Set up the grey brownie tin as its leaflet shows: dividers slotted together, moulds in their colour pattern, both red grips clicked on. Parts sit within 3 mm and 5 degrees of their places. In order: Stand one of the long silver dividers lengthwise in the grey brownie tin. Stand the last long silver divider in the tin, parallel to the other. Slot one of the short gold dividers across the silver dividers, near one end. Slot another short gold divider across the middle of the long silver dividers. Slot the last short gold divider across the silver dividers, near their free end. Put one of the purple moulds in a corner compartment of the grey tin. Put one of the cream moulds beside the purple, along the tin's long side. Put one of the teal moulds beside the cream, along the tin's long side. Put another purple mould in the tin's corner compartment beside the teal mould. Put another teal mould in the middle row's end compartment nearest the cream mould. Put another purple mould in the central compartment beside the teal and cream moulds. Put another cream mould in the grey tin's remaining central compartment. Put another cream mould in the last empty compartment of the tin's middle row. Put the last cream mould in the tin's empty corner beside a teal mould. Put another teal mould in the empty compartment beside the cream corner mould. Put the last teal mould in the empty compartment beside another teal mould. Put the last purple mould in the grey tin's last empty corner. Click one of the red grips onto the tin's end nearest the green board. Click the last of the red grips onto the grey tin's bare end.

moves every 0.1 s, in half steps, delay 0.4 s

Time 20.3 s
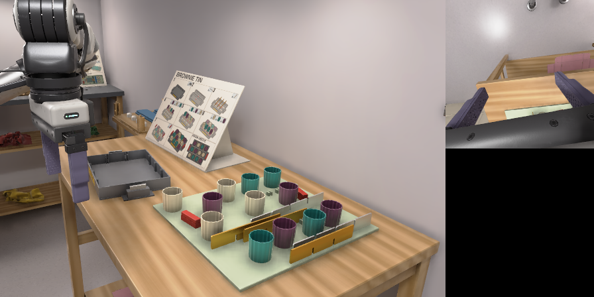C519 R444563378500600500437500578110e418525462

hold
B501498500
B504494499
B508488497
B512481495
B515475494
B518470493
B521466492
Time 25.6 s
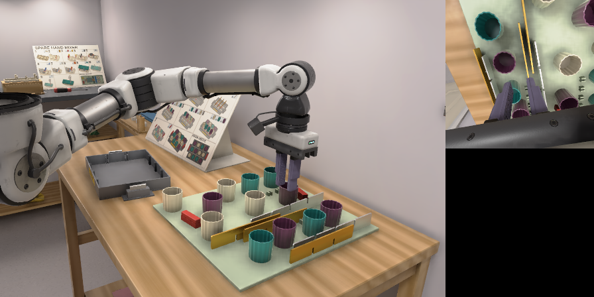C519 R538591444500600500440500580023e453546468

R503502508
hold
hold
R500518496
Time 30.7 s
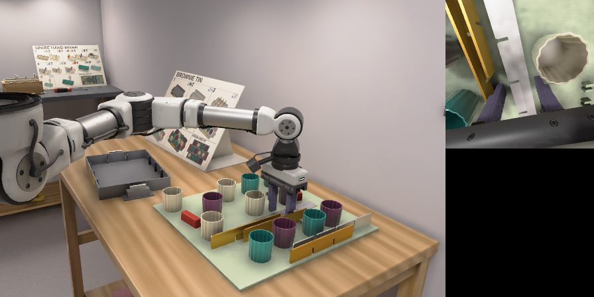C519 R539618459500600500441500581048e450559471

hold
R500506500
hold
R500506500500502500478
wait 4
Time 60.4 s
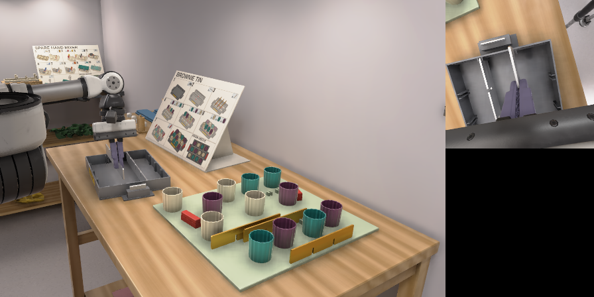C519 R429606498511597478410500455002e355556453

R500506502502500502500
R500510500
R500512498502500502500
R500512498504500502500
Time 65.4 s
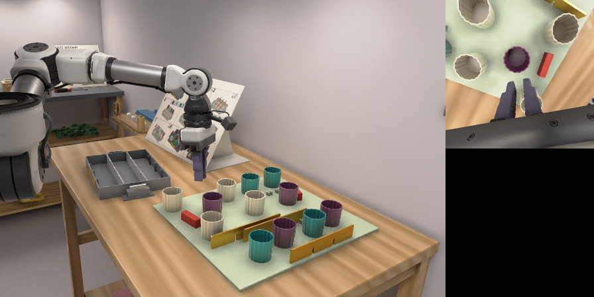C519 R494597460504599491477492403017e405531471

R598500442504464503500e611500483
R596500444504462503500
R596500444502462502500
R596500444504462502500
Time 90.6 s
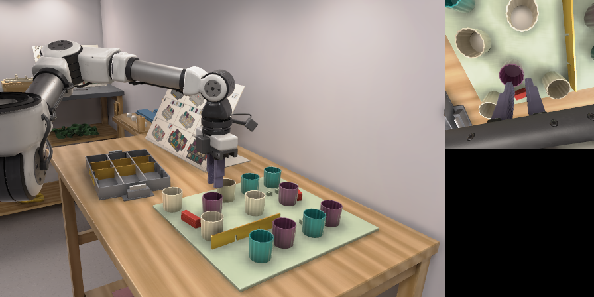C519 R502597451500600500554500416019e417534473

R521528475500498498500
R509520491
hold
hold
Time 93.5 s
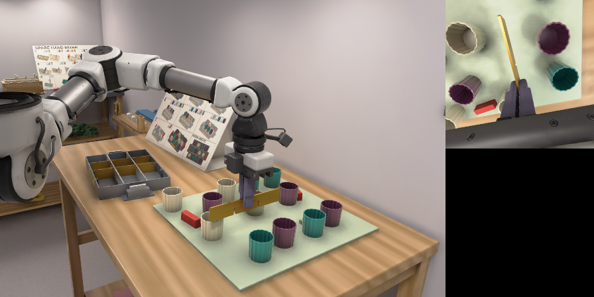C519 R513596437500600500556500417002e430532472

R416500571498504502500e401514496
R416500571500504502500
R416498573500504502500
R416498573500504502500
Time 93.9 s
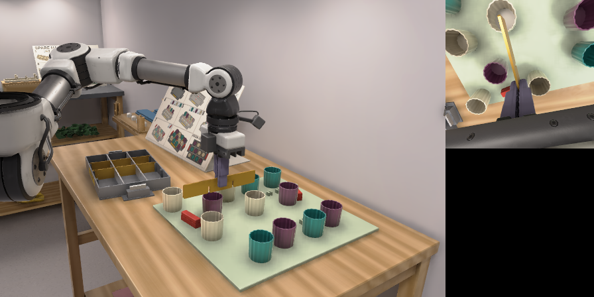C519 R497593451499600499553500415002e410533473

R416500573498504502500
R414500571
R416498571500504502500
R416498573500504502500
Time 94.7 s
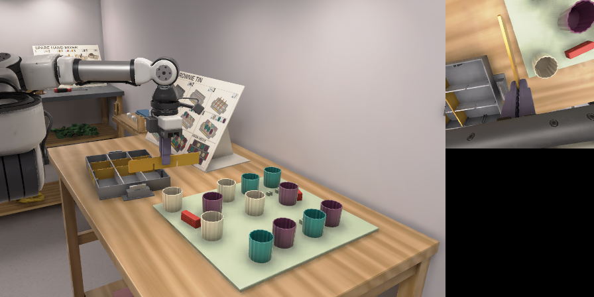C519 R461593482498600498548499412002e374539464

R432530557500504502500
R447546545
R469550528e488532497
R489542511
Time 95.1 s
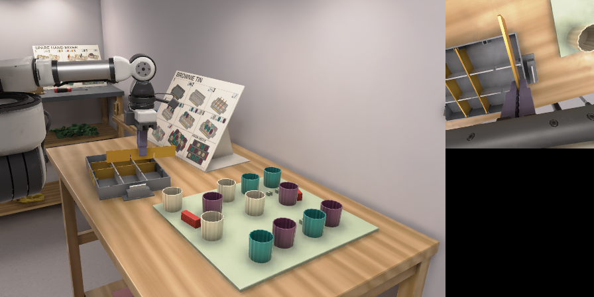C519 R443594496496600498545500411002e364542458

R498524502
hold
hold
hold
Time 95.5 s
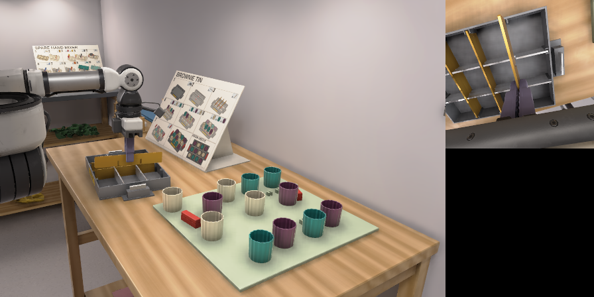C519 R436603503496600498545500410002e361548457

R500502500
R500506500
R498510500
R500512500
R500512500
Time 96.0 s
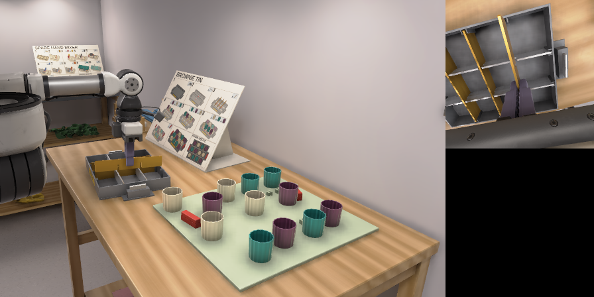C519 R436604503496600498545500410002e361548457

R500512500
R500510500
R502506502
R504504502
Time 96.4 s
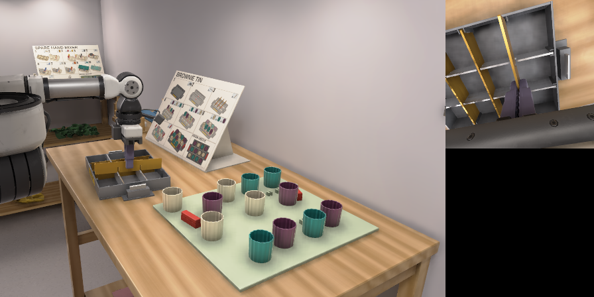C519 R436607503496600498545500410002e361549457

R502508502
R500510500502500498500
R500510500502500496500
R500510498502500496500
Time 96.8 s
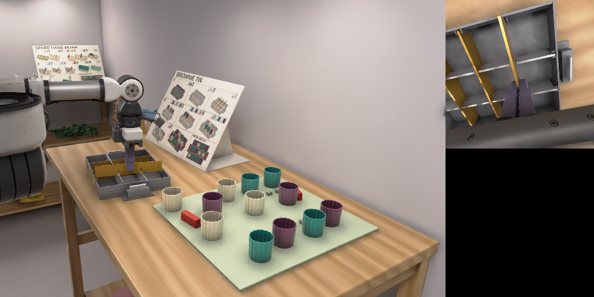C519 R436608503496600498545500410002e361550458

R500512500502500496500
R500512500503500496500
R498512500
R500510500
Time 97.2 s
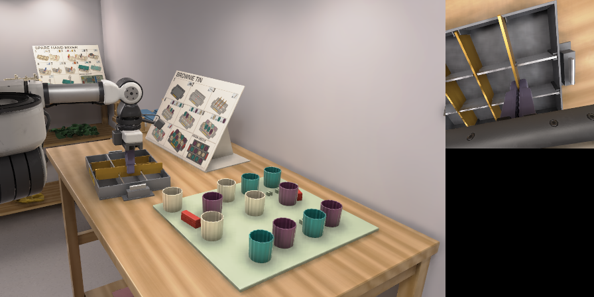C519 R436611503498600499545500410002e360552457

R500510500
R500512500
R500512498
R500512498
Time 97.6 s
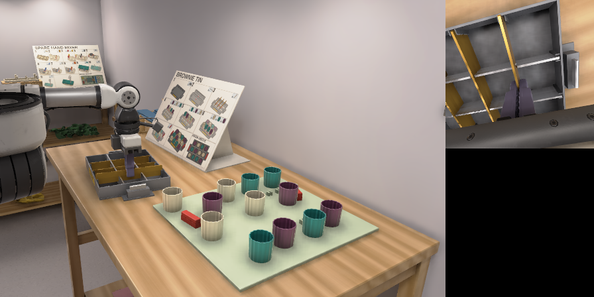C519 R436613503500600500545500410002e359553456

R500512500
R500510500
R500510500498500500500
R500500500
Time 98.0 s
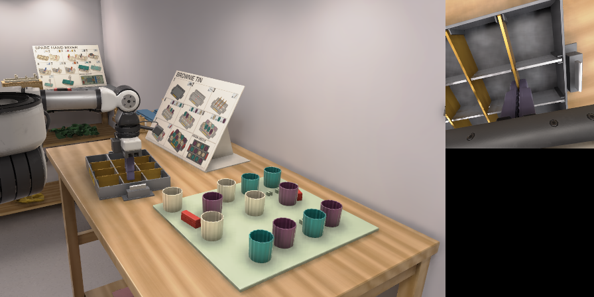C519 R436616503500600501545501410002e359555456

R500500500500500500500
hold
hold
hold
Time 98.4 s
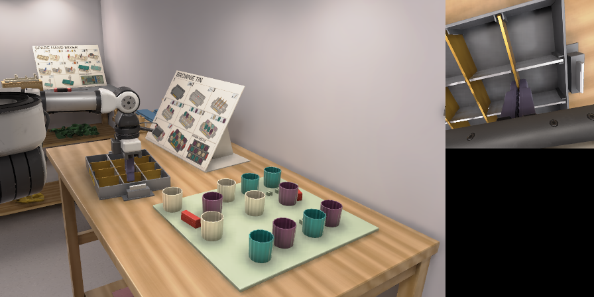C519 R436616503500600500545500410002e359555456

hold
R500500500500500500511
hold
hold
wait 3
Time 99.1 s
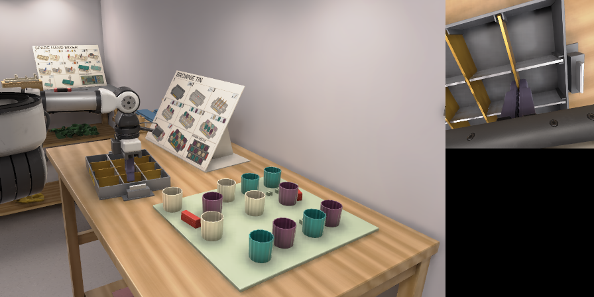C519 R436616503500600501545500410002e359555456

hold
R500478500
R502454498500500500503
R511428493
R526418483500500500510
R552436463
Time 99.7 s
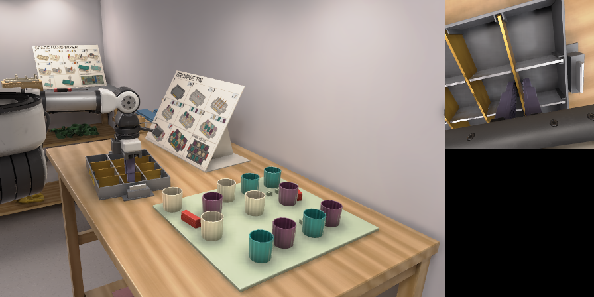C519 R436616503500600500545500410013e359554456

R576464446500500500508
R587486437
R589496435498500500508
R591500435
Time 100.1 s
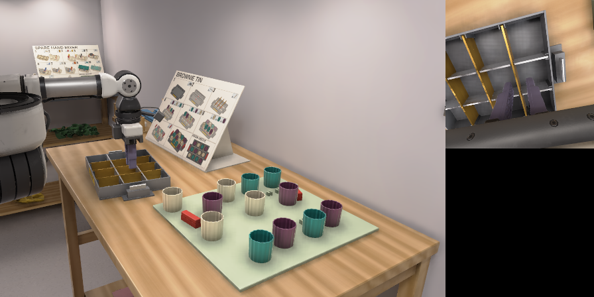C519 R440601500500600501545501410023e362546457

R591500435498502500508
R591500435
R591500435500500498509
R591502435
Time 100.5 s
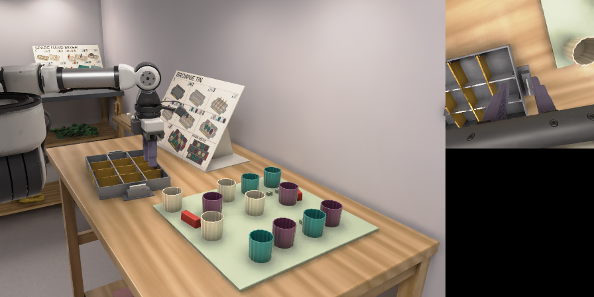C519 R458598487500600500545500410039e373543464

R589502437500500498506
R584508441
R574514447
R552522463500502500500
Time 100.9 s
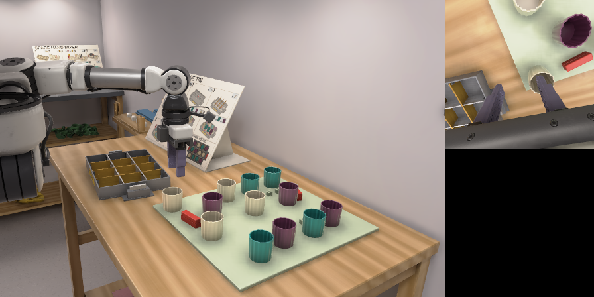C519 R477598473500600500544500410056e390540471

R530524480
R511516491
R502506498500500500503
R500500500
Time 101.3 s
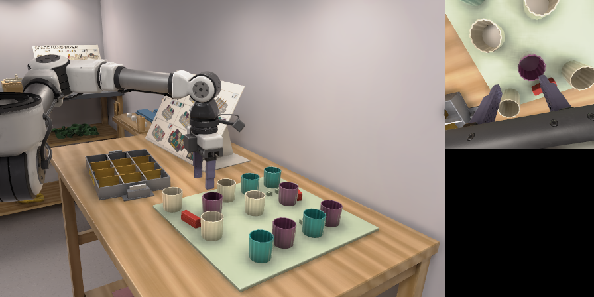C519 R494600461500600500544500410062e406539474

hold
hold
hold
hold
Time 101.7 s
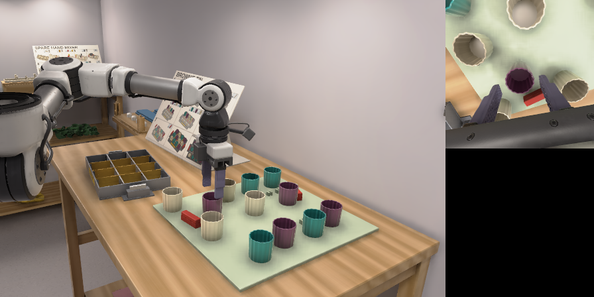C519 R496603459500600500543500410062e408540475

R500514500
R500530500e499524506
R500532500e499526506
R500526500500500500477e498512502
R500514498e498508502
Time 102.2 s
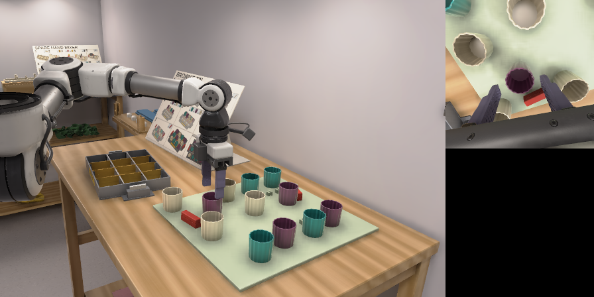C519 R497603459500600500543500410065e408541475

R500506498e498502500
hold
hold
hold
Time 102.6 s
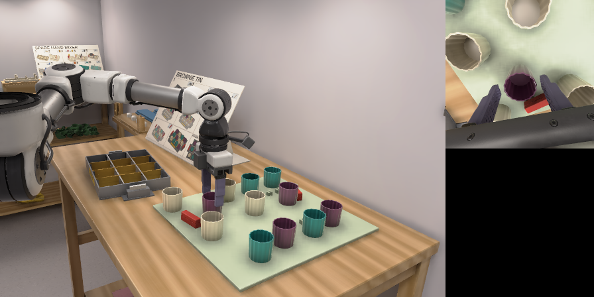C519 R497609459500600500543500410065e408545475

hold
hold
hold
R500480500
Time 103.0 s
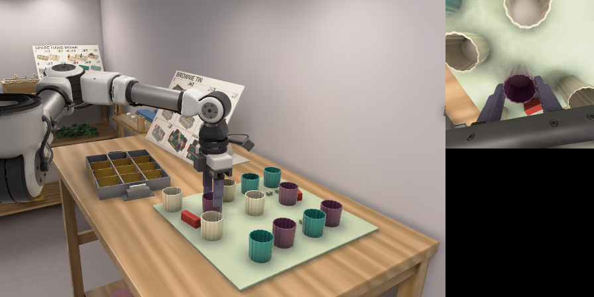C519 R497609459500600500543500410048e408544475

R500456500
R500436500
R498428504
R486430520
R471438540
R455458562
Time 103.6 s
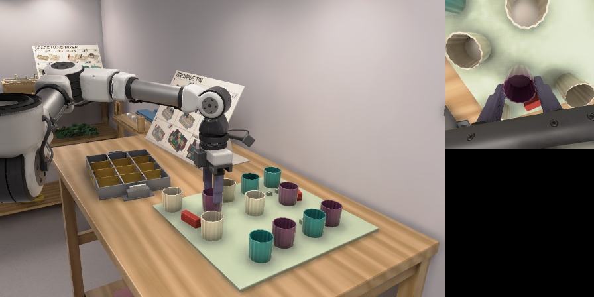C519 R496603459500600500543500410048e408540474

R445478577
R438494586
R434498591500498500500
R434500591
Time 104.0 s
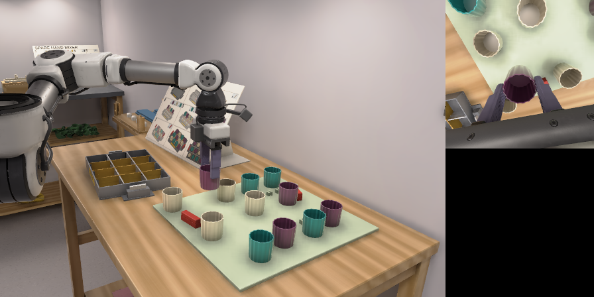C519 R492589465500600500543500410048e401536472

R434500589
R434500589
R432500591
R432500591
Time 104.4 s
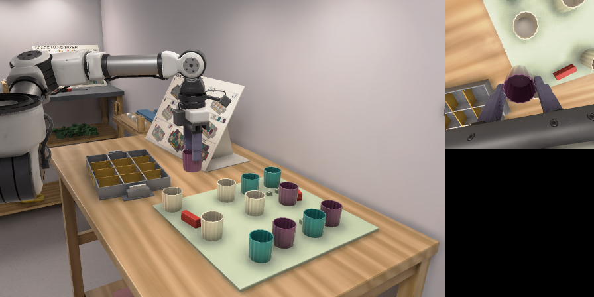C519 R479588483500600500544499410048e389538470

R434500591
R434500591
R434500591
R434500589502500502500
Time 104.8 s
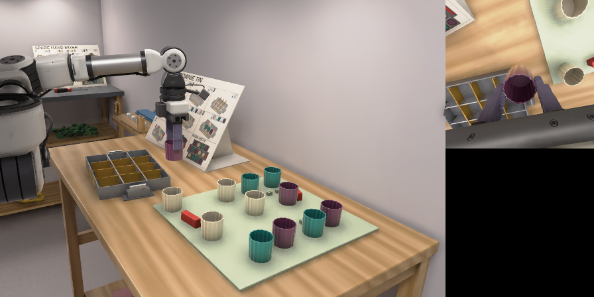C519 R465588502500600499544499410048e382540468

R434500589
R436504588
R438510584
R446528573
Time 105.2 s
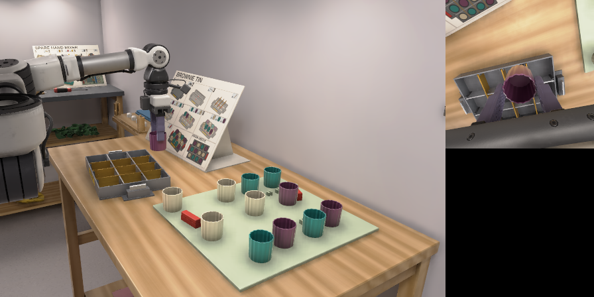C519 R451588522500600499544499410048e380542467

R459542557
R476548535
R492542517
R498526504
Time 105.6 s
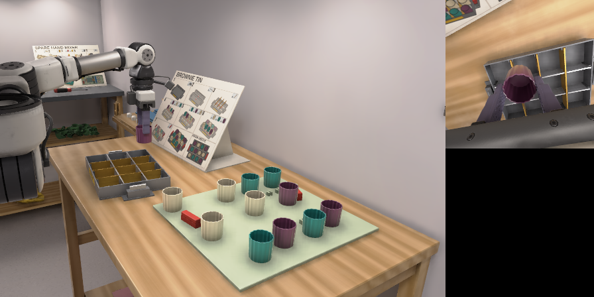C519 R437590539500600499544499410048e383545469

hold
hold
R502498500
hold
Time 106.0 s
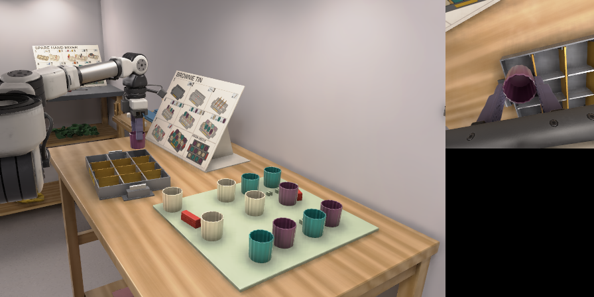C519 R432599546500600500544500410048e384549471

hold
R502518498
R502538498
R500548498
R500542498
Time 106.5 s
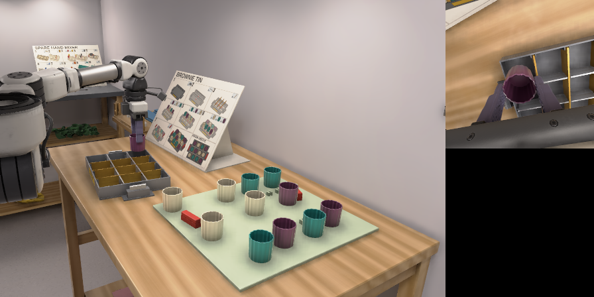C519 R432599546500600500544500410048e384549471

R500532500
R500524500500500500511
R500514500
hold
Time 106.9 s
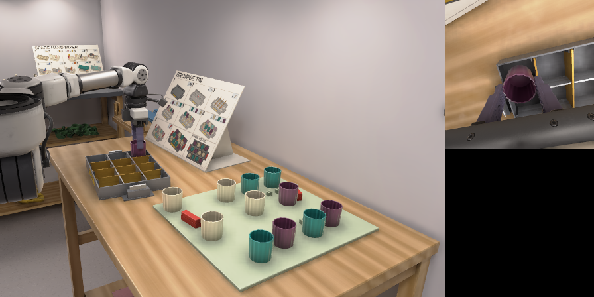C519 R433607546500600500544500410048e383553471

hold
hold
hold
hold
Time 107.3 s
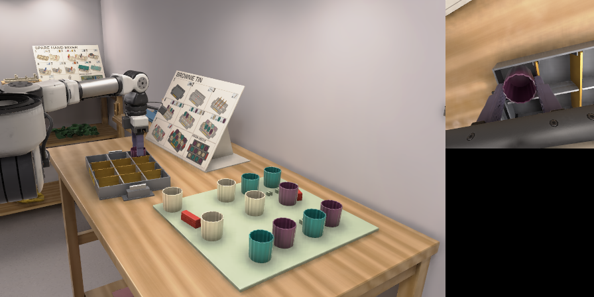C519 R433611546500600500544500410048e383554471

hold
R500478500
R502456496
R513440474500506500500
R524438451498514500500
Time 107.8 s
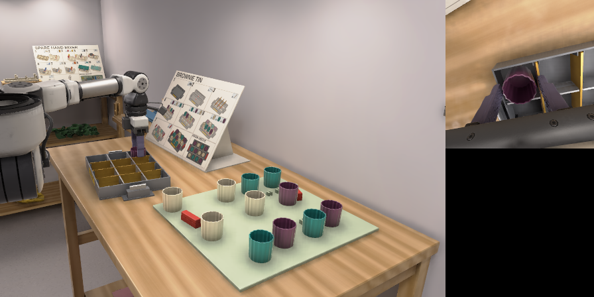C519 R433611546500600500544500410059e383555471

R535454427500522500500e470482486
R543478410500526500503
R546496402498526498500
R548500399498526498500
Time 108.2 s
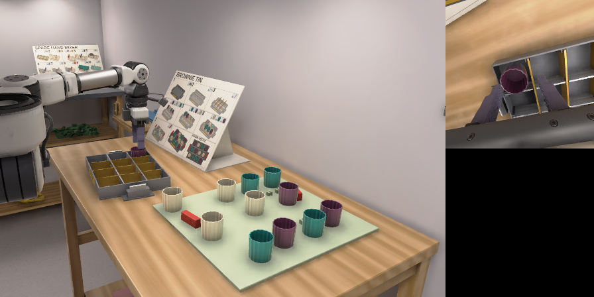C519 R435600540500600500540500408059e381549469

R548500399498528500500
R548500399498528500500
R548502399498528500500
R548502401498528498500
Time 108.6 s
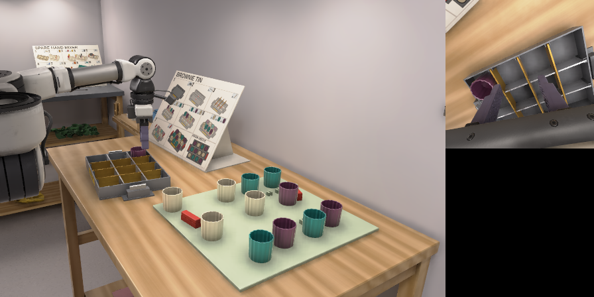C519 R445597521500600500522500402062e374548466

R548500401498528498500
R548500399498528500500
R548500399498528500500
R549502403498526498503
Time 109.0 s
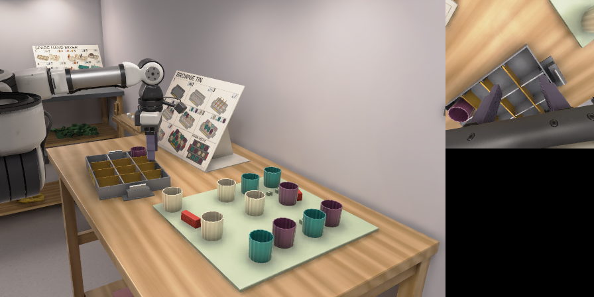C519 R455597500500600500501500400062e372547465

R545510408498526498500
R540516417500524500500
R529524440500516500500
R516528466498508500500
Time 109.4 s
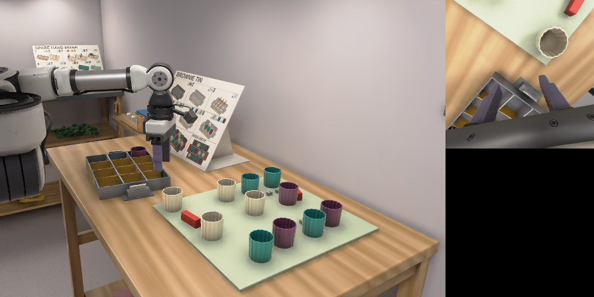C519 R465597479500600500481500402062e376546466

R506520485498504500500
hold
hold
hold
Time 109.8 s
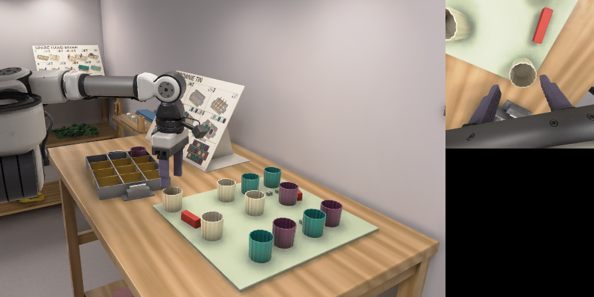C519 R471602466500600500469500405065e381547469

R498516500
R498530500
R498532500e496524502
R500524500500500498478
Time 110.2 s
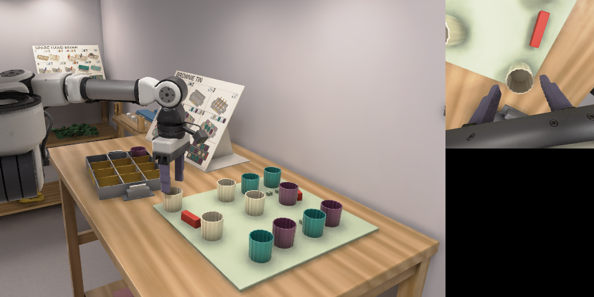C519 R471603465500600500468500405065e382548469

R500516500
R500506500500500500500
R500502500
hold
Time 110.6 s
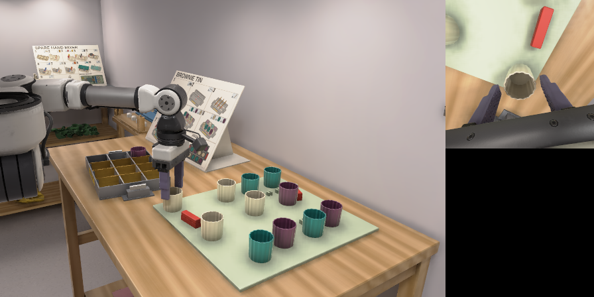C519 R471608465500600500468500405065e381552470

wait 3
R500480500
R500458500
R500440500
R498432504
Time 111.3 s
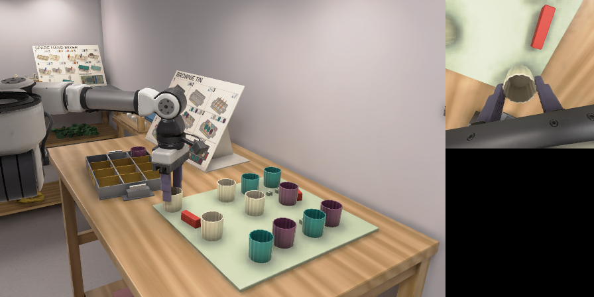C519 R471609465501600500468500405048e381552470

R491434521
R481442543
R470460566
R462480583
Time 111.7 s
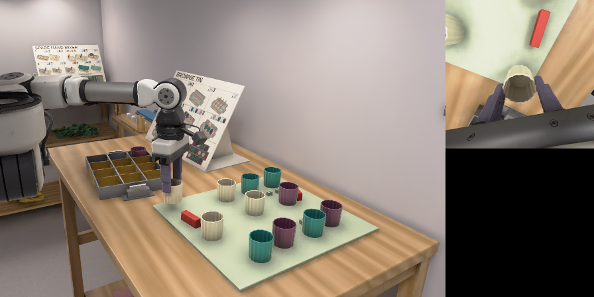C519 R471600465501600500468500405048e381546469

R457492592
R455498596
R454500598
R454502598
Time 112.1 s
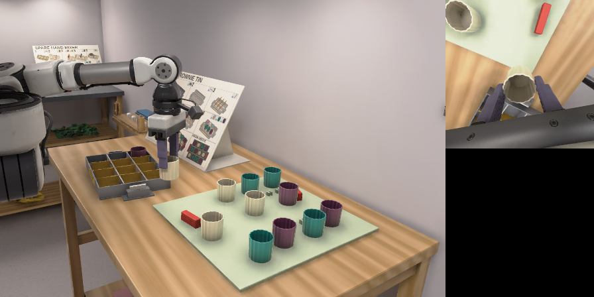C519 R466589476501600499468499405048e377544466

R453500596
R453500596
R453500596
R455504596
